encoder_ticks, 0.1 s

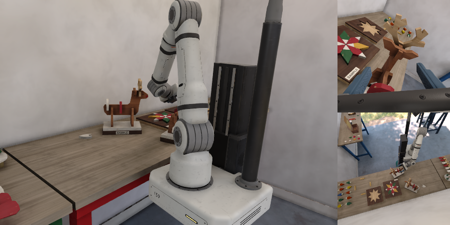R joints 110 13 133 -108 54 110, -270 -394 228, -91 -24 -34, -39 74 55, 90. Torso joints 434. Base. Camera 674 514 490, -67 -70 -26, -73 68 5
3304,2190,3563,814,2667,3296,90,434,0,0,2048

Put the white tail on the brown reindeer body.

3254,2187,3548,902,2647,3145,89,434,0,0,2048
